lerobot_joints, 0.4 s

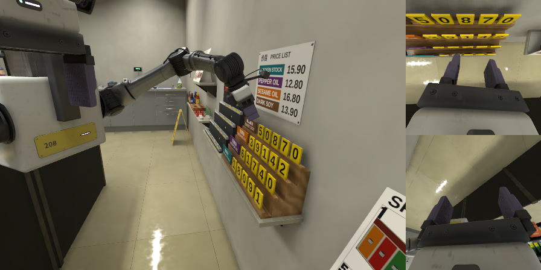R joints 141 41 -123 85 -55 97 -144, 518 -294 420, 0 0 -100, 0 -100 0, 94. L joints 126 31 -124 82 93 -71 68, 666 256 318, 45 22 -87, 37 -93 -4, 51. Torso joints 254. Base. Camera 757 -416 454, -35 88 -31, 93 38 2
{"right_j1.pos": 140.6, "right_j2.pos": 41.1, "right_j3.pos": -122.7, "right_j4.pos": 85.4, "right_j5.pos": -54.7, "right_j6.pos": 97.5, "right_j7.pos": -144.3, "right_grip.pos": 100, "left_j1.pos": 125.9, "left_j2.pos": 31.0, "left_j3.pos": -124.0, "left_j4.pos": 82.0, "left_j5.pos": 93.2, "left_j6.pos": -71.4, "left_j7.pos": 67.6, "left_grip.pos": 54, "t1.pos": 254.4, "forward.pos": 0.0, "left.pos": 0.0, "turn_left.pos": 0.0}

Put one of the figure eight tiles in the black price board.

{"right_j1.pos": 140.6, "right_j2.pos": 41.0, "right_j3.pos": -122.7, "right_j4.pos": 85.2, "right_j5.pos": -54.6, "right_j6.pos": 97.6, "right_j7.pos": -144.3, "right_grip.pos": 100, "left_j1.pos": 116.7, "left_j2.pos": 29.9, "left_j3.pos": -122.2, "left_j4.pos": 76.6, "left_j5.pos": 75.5, "left_j6.pos": -67.3, "left_j7.pos": 80.2, "left_grip.pos": 54, "t1.pos": 253.4, "forward.pos": 0.0, "left.pos": 0.0, "turn_left.pos": 0.0}
